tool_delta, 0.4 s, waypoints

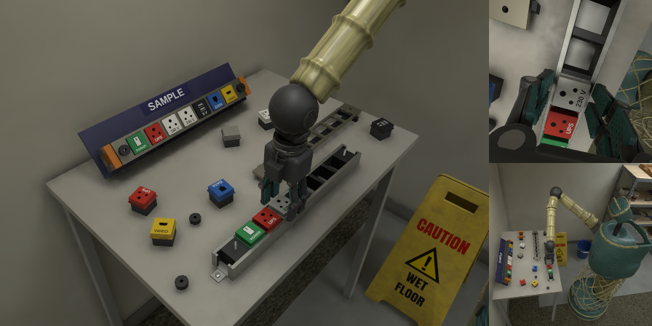R 92 611 589, 0 100 0, 74 0 -67, 57. Base. Camera 1523, 1 65 76, 100 -2 0

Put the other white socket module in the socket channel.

R500501495499500501510 B500500500
